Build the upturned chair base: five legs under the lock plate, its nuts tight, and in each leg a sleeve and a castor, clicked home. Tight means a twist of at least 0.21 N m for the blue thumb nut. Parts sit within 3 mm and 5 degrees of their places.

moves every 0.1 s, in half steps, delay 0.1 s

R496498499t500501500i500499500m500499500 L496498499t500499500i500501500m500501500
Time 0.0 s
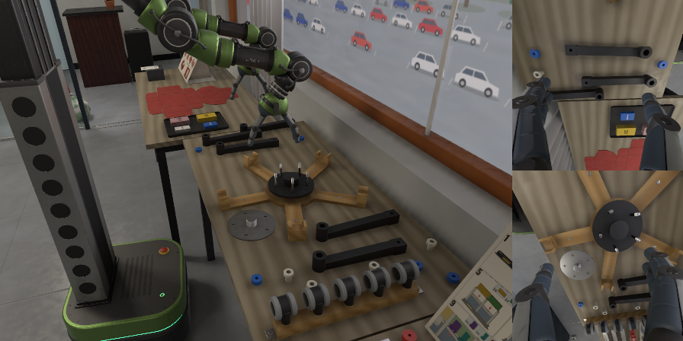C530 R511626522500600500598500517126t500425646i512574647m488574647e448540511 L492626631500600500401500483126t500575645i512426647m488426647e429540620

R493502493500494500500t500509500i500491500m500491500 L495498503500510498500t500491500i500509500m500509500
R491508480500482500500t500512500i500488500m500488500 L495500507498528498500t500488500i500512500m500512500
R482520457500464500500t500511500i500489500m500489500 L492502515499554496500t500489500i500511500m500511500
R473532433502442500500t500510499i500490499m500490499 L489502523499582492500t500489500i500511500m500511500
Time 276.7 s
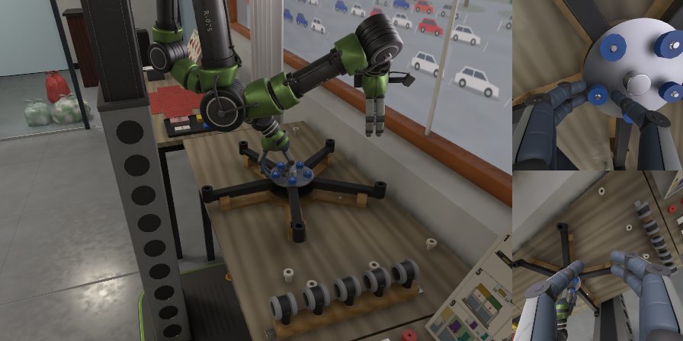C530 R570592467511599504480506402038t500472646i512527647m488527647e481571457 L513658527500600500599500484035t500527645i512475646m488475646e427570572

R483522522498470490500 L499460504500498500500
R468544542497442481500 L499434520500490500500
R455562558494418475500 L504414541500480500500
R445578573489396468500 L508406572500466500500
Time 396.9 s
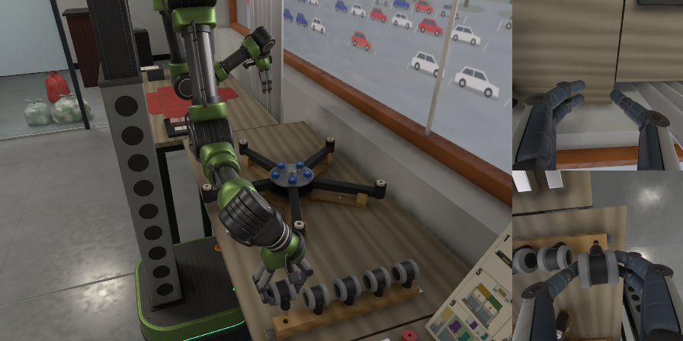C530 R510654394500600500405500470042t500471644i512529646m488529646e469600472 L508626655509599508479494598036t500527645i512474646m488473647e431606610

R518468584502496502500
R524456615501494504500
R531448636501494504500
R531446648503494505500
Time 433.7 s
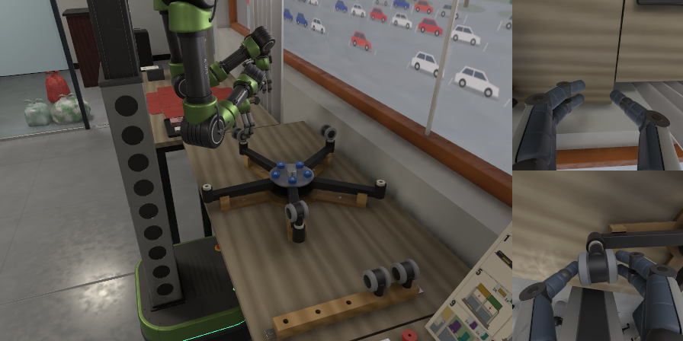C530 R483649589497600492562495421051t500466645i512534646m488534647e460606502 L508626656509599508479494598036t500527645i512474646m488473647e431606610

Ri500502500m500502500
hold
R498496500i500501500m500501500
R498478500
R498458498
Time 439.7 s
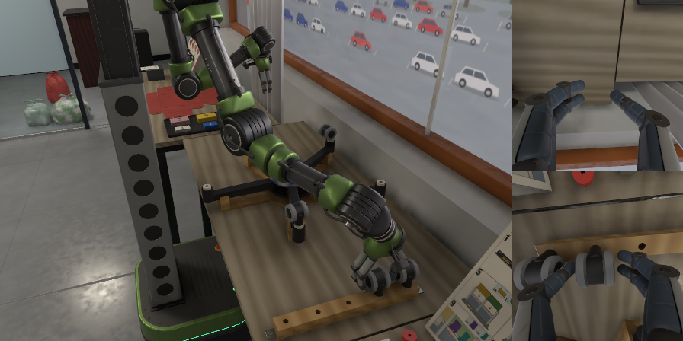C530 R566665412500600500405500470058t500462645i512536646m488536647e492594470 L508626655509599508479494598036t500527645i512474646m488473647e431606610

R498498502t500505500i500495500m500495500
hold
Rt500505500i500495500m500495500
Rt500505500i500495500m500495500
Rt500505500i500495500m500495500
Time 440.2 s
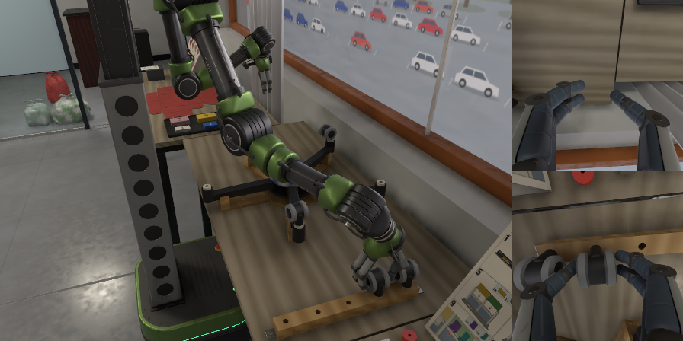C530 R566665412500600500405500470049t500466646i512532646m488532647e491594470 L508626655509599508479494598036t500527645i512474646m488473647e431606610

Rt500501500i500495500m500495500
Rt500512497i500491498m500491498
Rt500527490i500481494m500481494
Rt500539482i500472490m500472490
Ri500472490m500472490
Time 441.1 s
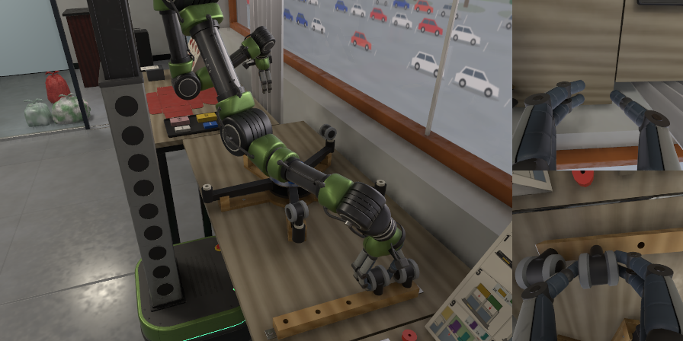C530 R566664412500600500405500470042t500471644i512529646m488529646e491595470 L508626655509599508479494598036t500527645i512474646m488473647e431606610

R498442500
R498448500
R498462502
R498478502
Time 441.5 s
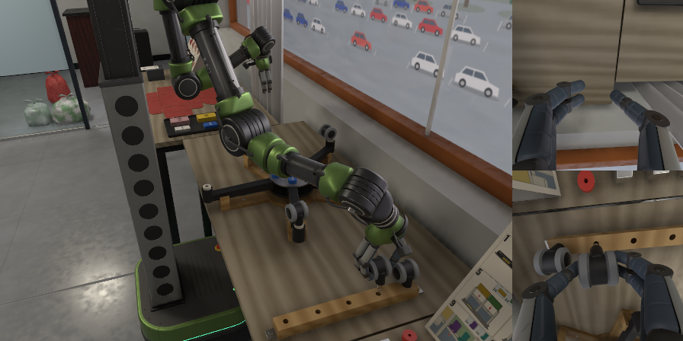C530 R566655412500600500404500470042t500471644i512529646m488529646e491595471 L508626655509599508479494598036t500527645i512474646m488473647e431606610

hold
hold
hold
R501490518500498500500
R504484539500494502500
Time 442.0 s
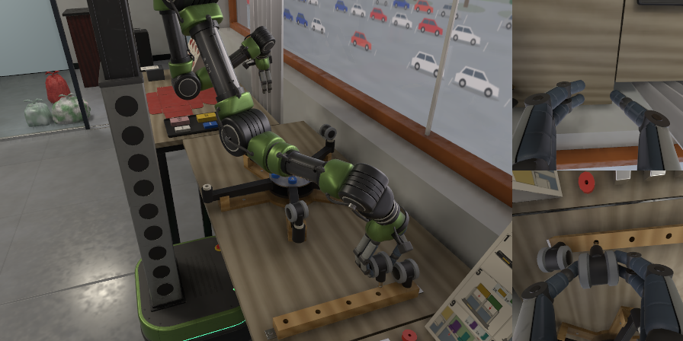C530 R566654412500600500405500470042t500471644i512529646m488529646e491595471 L508626655509599508479494598036t500527645i512474646m488473647e431606610

R511476574499488504500
R517468604501482504500
R524462627501478504500
R528460638501476504500
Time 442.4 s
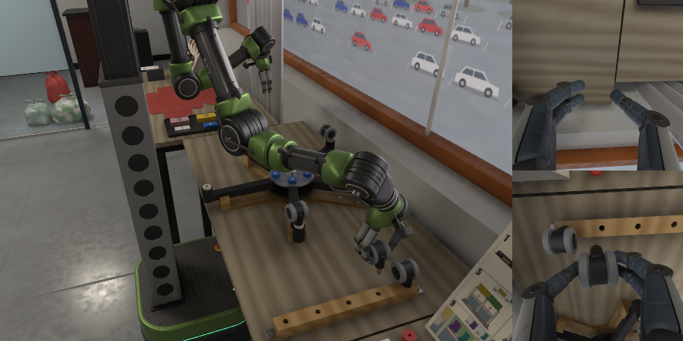C530 R568650422498600500406498465042t500471644i512529646m488529646e490597476 L508626655509599508479494598036t500527645i512474646m488473647e431606610

R536462641501474504500
R540464641502474502500
R542468642504474503500
R544468642504472503500
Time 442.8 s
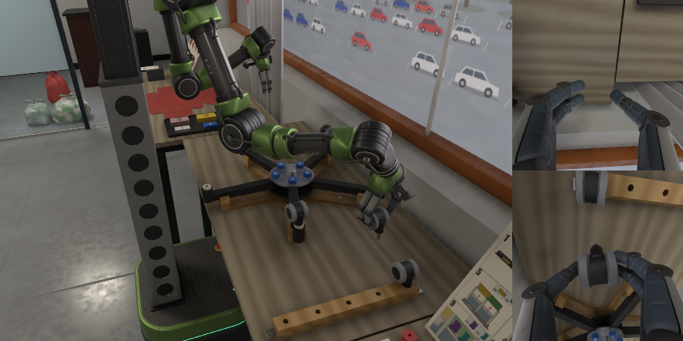C530 R574644447496600499413496451042t500471644i512529646m488529646e489600485 L508626655509599508479494598036t500527645i512474646m488473647e431606610

R544470642503472505500
R546472642501472504500
R546474642502472502500
R546476642504472503500
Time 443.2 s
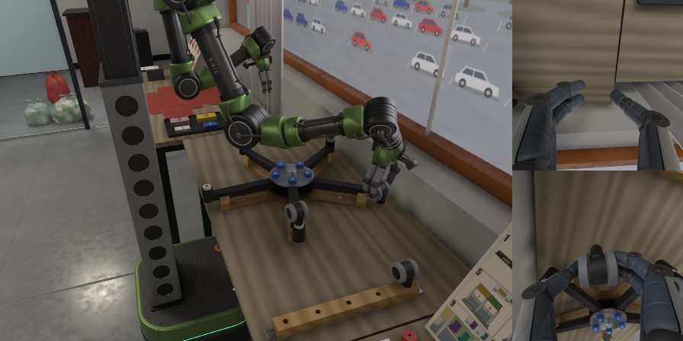C530 R581639471493600499422494437042t500471644i512529646m488529646e492600491 L508626655509599508479494598036t500527645i512474646m488473647e431606610

R546480642504474503500
R544486638504474503500t500535485
R539496619504478501500
R529510593504482501500
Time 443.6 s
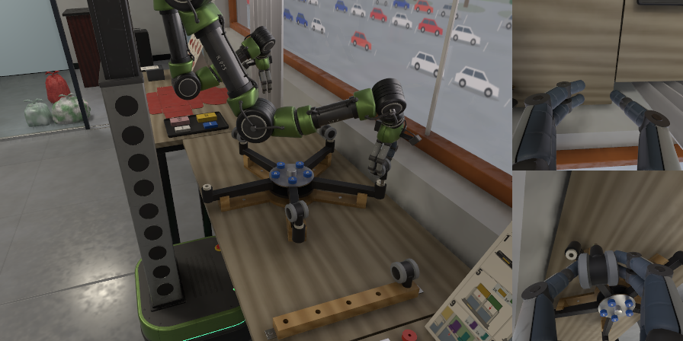C530 R590636496492600499434494425042t500471644i512529646m488529646e499598497 L508626656509599508479494598036t500527645i512474646m488473647e431606610

R518522557502488500500
R508530527
R501524508
hold
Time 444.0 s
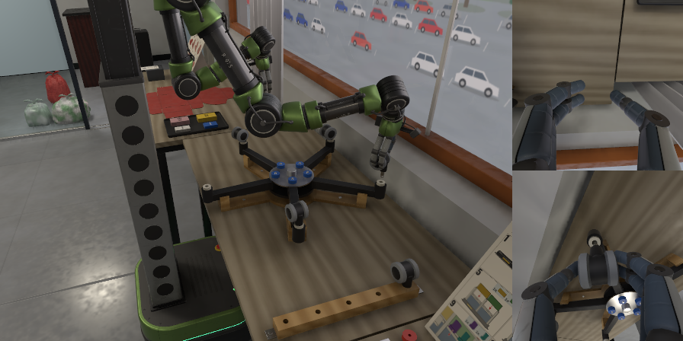C530 R594639508491600499441494420042t500471644i512529646m488529646e503596500 L508626656509599508479494598036t500527645i512474646m488473647e431606610

hold
hold
hold
R498500500
R498504500
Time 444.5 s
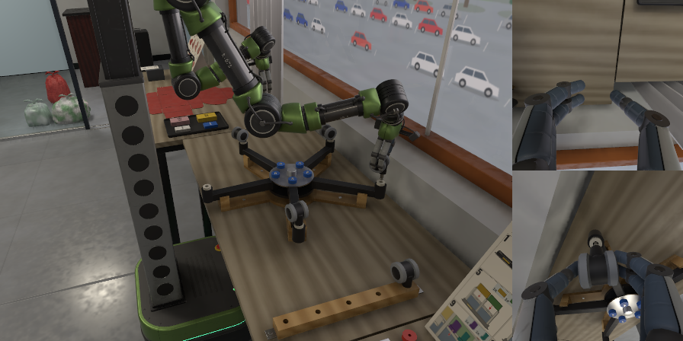C530 R594641509491600500441495420042t500471644i512529646m488529646e503596500 L508626656509599508479494598036t500527645i512474646m488473647e431606610

R498510500
R498516500
R498520500
R498522500
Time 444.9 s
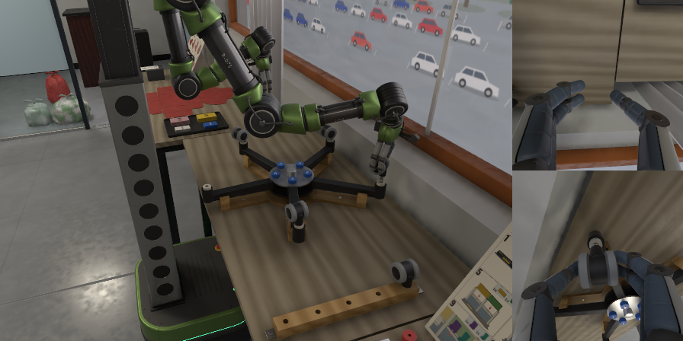C530 R594643509491600500441494420042t500471644i512529646m488529646e503596500 L508626656509599508479494598036t500527645i512474646m488473647e431606610

hold
R498506500
hold
hold
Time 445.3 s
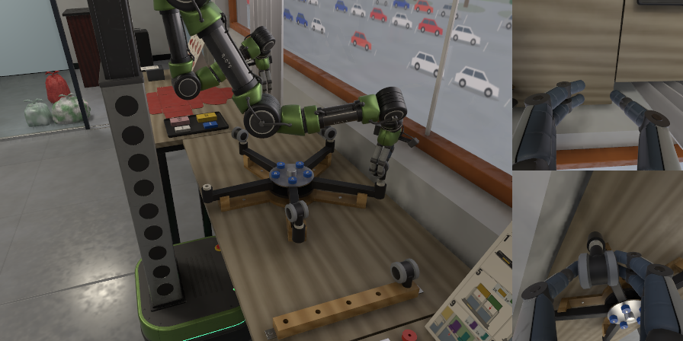C530 R594646508491600500441494420042t500471644i512529646m488529646e502597500 L508626656509599508479494598036t500527645i512474646m488473647e431606610

hold
R498506500
R498516500
R498524500
R498526500
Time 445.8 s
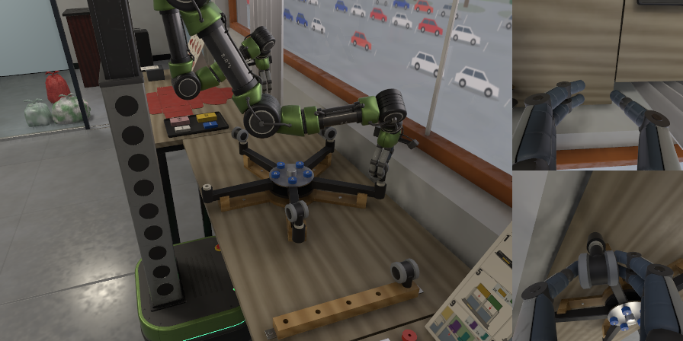C530 R594648508491600500441495420042t500471644i512529646m488529646e502597500 L508626656509599508479494598036t500527645i512474646m488473647e431606610

R498526500
R498530500
R498532500t500536484i500470490
R498530500
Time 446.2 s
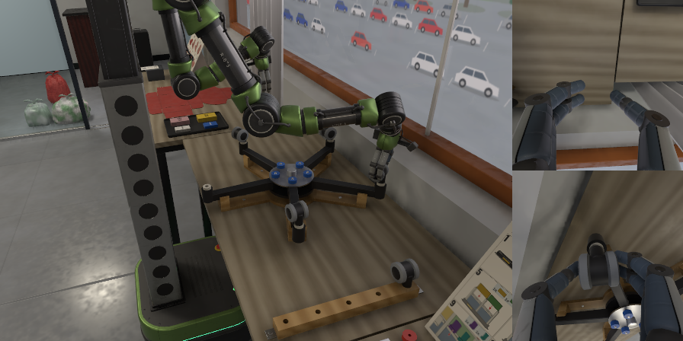C530 R594650509492600500441495420042t500472644i512530646m488530646e503596500 L507626656509599507479495598036t500527645i512474646m488473647e431606610

hold
hold
hold
R496518497
R496508497
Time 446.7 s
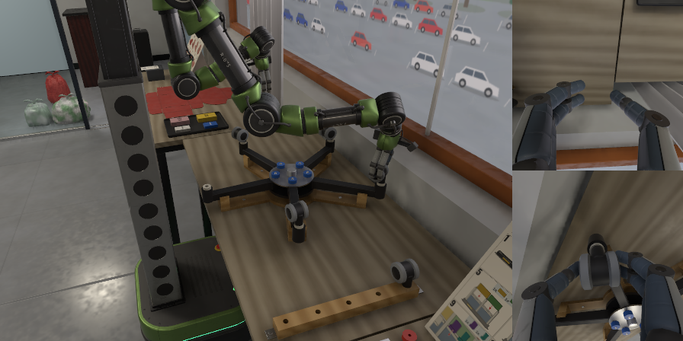C530 R594650509492600499441494420042t500472643i512531646m488531646e503596501 L508627656509599507479495598036t500527645i512474646m488473647e431606610

R496498497
R496492499
R496490499
hold
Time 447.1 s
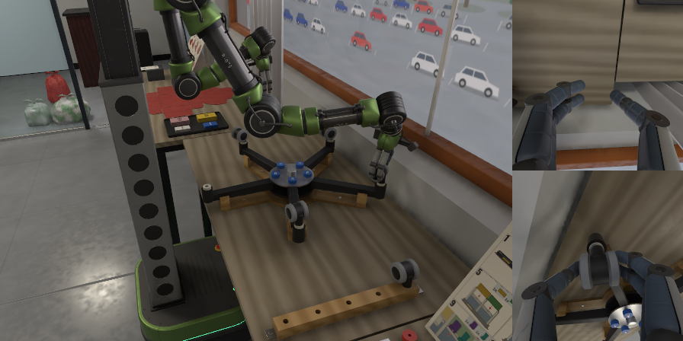C530 R594649509491600499441494420042t500472643i512531646m488531646e503597501 L509627656509599508479494598036t500527645i512474646m488473647e431606610

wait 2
Rt500527490i500476494m500476494
Rt500510498i500492499m500492499
Rt500499500i500501500m500501500
R498494500t500498500i500502500m500502500
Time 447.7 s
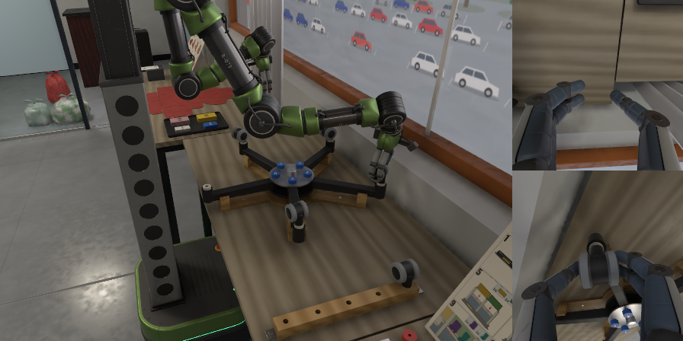C530 R594649509491600500441494420043t500471644i512531647m488531647e502597501 L508626656509599508479494598036t500527645i512474646m488473647e431606610

Rt500498499i500503499m500503499
Rt500497500i500504500m500504500
Rt500494501i500504500m500504500
hold
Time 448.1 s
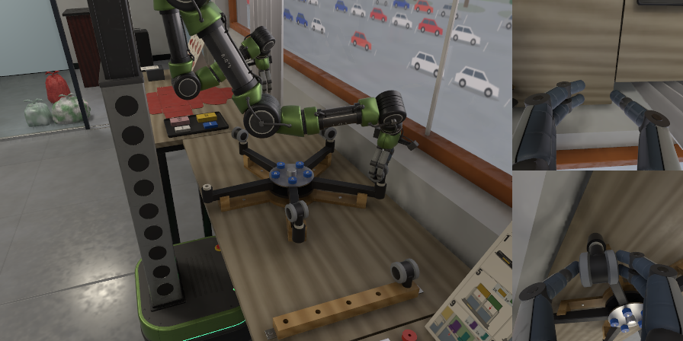C530 R594648508491600500441495420049t500468644i512534646m488534646e502597500 L508626656509599508479494598036t500527645i512474646m488473647e431606610

hold
hold
R498496500
R498480500
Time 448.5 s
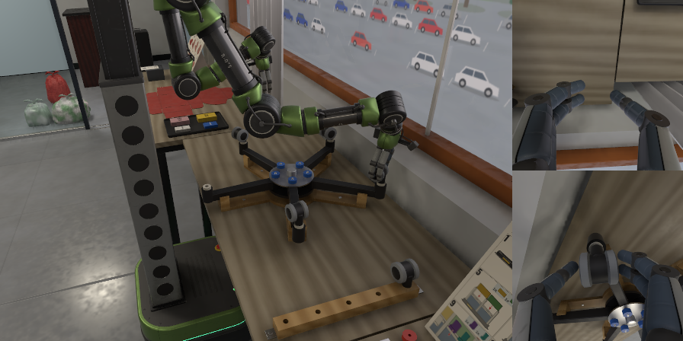C530 R594649508491600500441495420057t500463645i512537647m488537646e502597500 L508626656509599508479494598036t500527645i512474646m488473647e431606610

R498458500
R497436495500502500500t500499500
R496424485500504500500
R494436461500508500500
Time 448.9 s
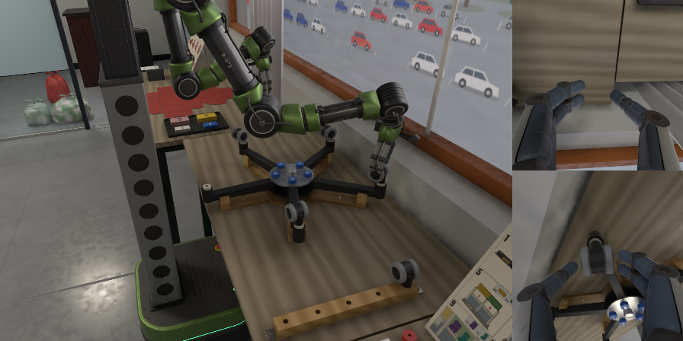C530 R594641508491600500440495420057t500462645i512537647m488537646e502596500 L508626656509599508479494598036t500527645i512474646m488473647e431606610

R490458432498514498500
R487484397498520498500
R485502370499526496500
R483514356499528496500
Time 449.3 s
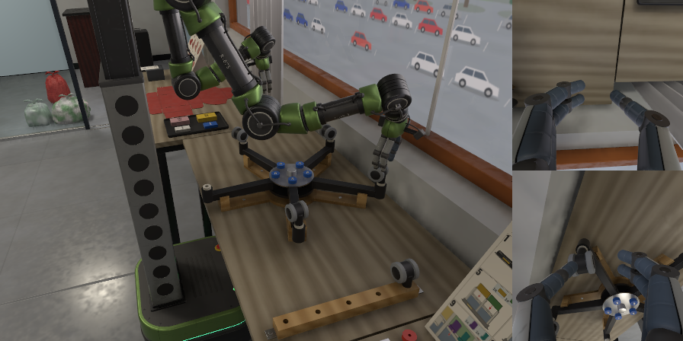C530 R593635495493600500433495426058t500462645i512537647m488537646e502596497 L508626656509599508479494598036t500527645i512474646m488473647e431606610

R481520352497530495500
R481526352497530495500
R481528352497530495500
R483530352499530496500
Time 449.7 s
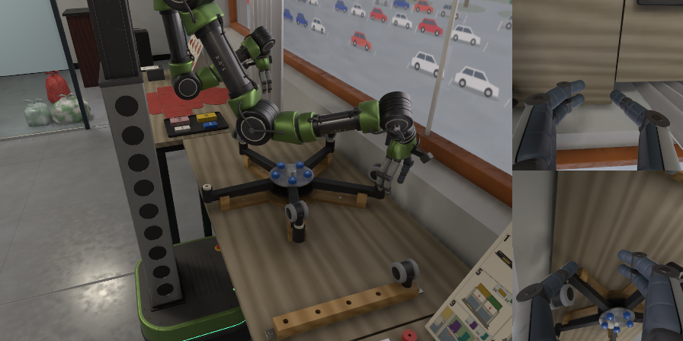C530 R590639469495600500421496439058t500462645i512537647m488537646e500597490 L508626655509599508479494598036t500527645i512474646m488473647e431606610

R483530352499530496500
R483530352499530496500
R481530354497530495500
R482528360497528495500
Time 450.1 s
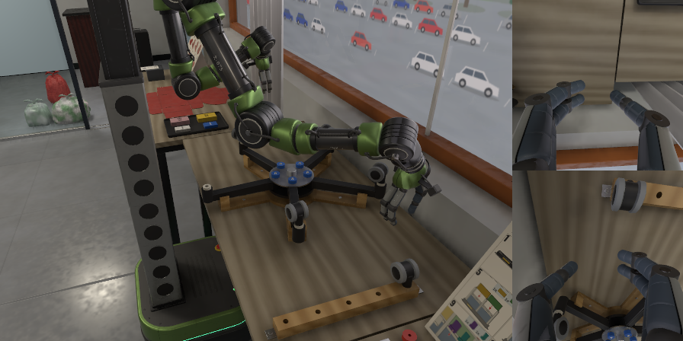C530 R588644443497600501411498454058t500462645i512537647m488537646e500595481 L508626655509599508479494598036t500527645i512474646m488473647e431606610

R483528370499526496500
R487520395498522498500
R489514424498516498500
R492506458
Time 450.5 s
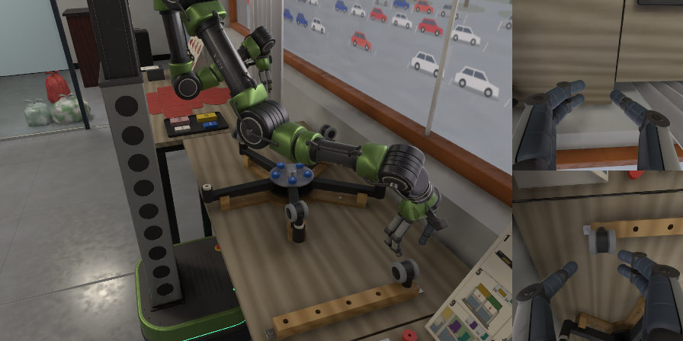C530 R586649422499600501405500468058t500462645i512537647m488537646e502590471 L508626655509599508479494598036t500527645i512474646m488473647e431606610

R494502483
R498498498498502500500
hold
hold
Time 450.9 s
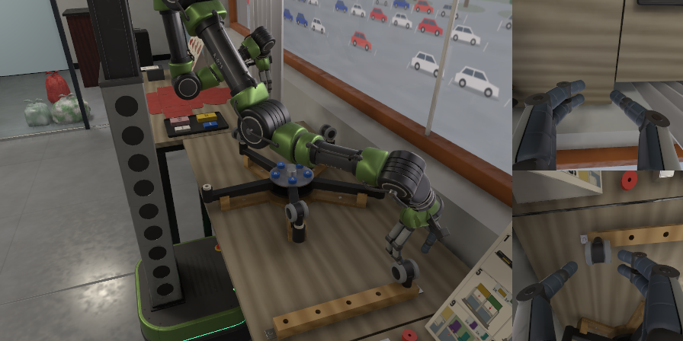C530 R585650418500600500404500471058t500462645i512537647m488537646e503589468 L508626655509599508479494598036t500527645i512474646m488473647e431606610

hold
R496514501t500501500i500499500m500499500
R496532501500498498500
R496554501
R496566501
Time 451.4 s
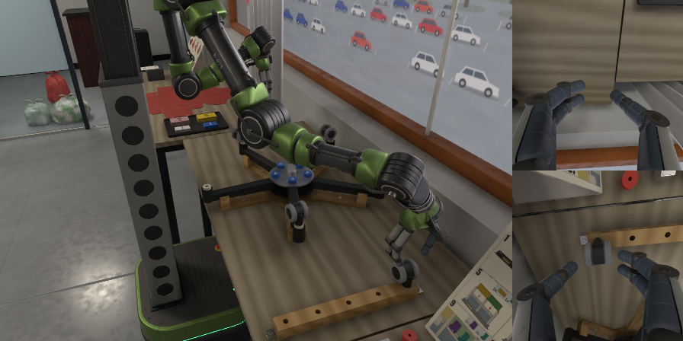C530 R585652418500600500404500471057t500462645i512536647m488536646e503589468 L508626655509599508479494598036t500527645i512474646m488473647e431606610

R496562501
R496550501
R498528502
R498512502
